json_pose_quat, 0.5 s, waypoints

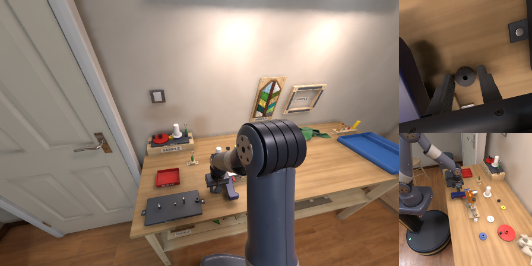R 425 137 839, -1 0 -100, -34 94 0, 35. Base. Camera 27 167 1501, 80 11 -59, 14 -99 0
{"arm": {"position": [0.425, 0.137, 0.839], "rotation": [0.005, 0.170, -0.985, -0.001], "gripper": 0.035}, "base": [0.000, 0.000, 0.000]}

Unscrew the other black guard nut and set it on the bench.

{"arm": {"position": [0.431, 0.131, 0.914], "rotation": [0.001, -0.118, -0.993, 0.000]}}
